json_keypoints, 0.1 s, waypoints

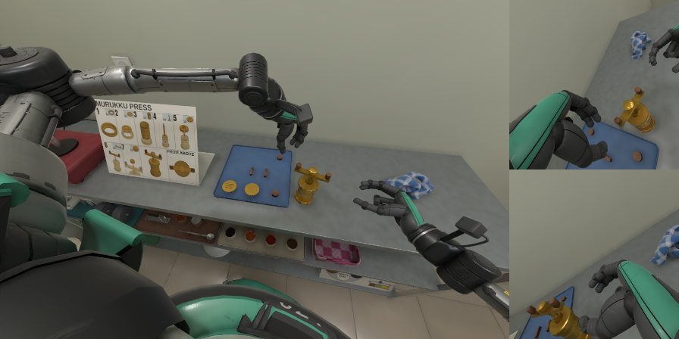R 456 -137 147, 24 92 -30, 97 -25 1, 46, tips 15 16 124, 24 77 125, 7 77 125, -10 40 66, -22 39 60. L 461 89 248, 1 0 -100, -88 48 -1, 30, tips 15 -24 124, 24 -69 125, 6 -69 125, -10 -40 66, -21 -39 59. Base. Head 23 46. Camera 101 31 561, 59 27 -76, 39 -92 -2
{"right": {"points": [426.7, -248.1, 183.5, 423.9, -129.1, 147.2, 487.7, -145.7, 147.6], "thumb": [14.9, 16.5, 124.2], "index": [23.8, 77.3, 124.9], "middle": [6.5, 77.4, 125.4], "ring": [-9.8, 40.2, 65.8], "little": [-21.6, 38.8, 59.7]}, "left": {"points": [460.3, 89.4, 368.1, 439.0, 101.1, 247.9, 483.3, 76.8, 248.3], "thumb": [15.4, -23.7, 124.1], "index": [23.8, -69.2, 125.0], "middle": [6.1, -69.2, 125.2], "ring": [-9.9, -39.9, 65.8], "little": [-21.2, -39.4, 59.1]}, "base": [0.0, 0.0, 0.000], "head": [0.401, 0.800]}

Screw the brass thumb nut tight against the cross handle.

{"done": true}
